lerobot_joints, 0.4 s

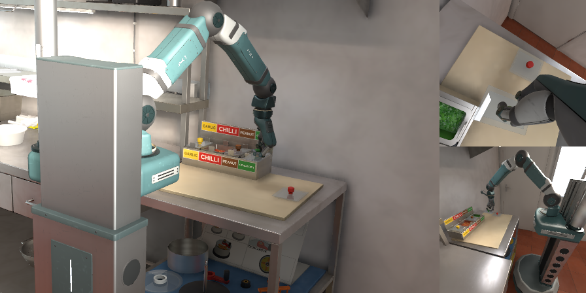R joints 12 41 91 47 93, 617 -80 931, 17 58 -80, -19 -77 -60, 0, tips 36 51 117, 21 42 64, 4 43 115. Torso joints 656. Base. Camera -958 -843 1395, 84 48 -25, 51 -86 5
{"j1.pos": 11.5, "j2.pos": 40.8, "j3.pos": 90.7, "j4.pos": 47.4, "j5.pos": 93.4, "grip.pos": 0, "thumb_x.pos": 36.1, "thumb_y.pos": 51.3, "thumb_z.pos": 116.7, "index_x.pos": 20.6, "index_y.pos": 41.9, "index_z.pos": 63.8, "middle_x.pos": 4.5, "middle_y.pos": 43.1, "middle_z.pos": 114.7, "t1.pos": 655.7, "forward.pos": 0.0, "left.pos": 0.0, "turn_left.pos": 0.0}

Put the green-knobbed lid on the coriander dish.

{"j1.pos": 5.4, "j2.pos": 43.6, "j3.pos": 83.4, "j4.pos": 51.0, "j5.pos": 102.4, "grip.pos": 0, "thumb_x.pos": 30.9, "thumb_y.pos": 49.8, "thumb_z.pos": 117.9, "index_x.pos": 20.9, "index_y.pos": 41.0, "index_z.pos": 64.5, "middle_x.pos": 4.8, "middle_y.pos": 42.5, "middle_z.pos": 113.8, "t1.pos": 655.8, "forward.pos": 0.0, "left.pos": 0.0, "turn_left.pos": 0.0}
